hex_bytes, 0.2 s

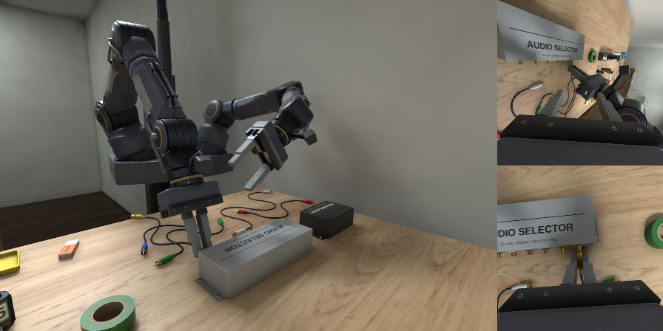R -87 235 433, 25 93 -28, -74 0 -67, 11. L -13 113 530, -60 59 -54, -44 -81 -40, 65. Camera 1061, 0 17 98, 100 0 0

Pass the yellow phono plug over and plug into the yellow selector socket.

80A801806800800800FFC80080080080080080069A
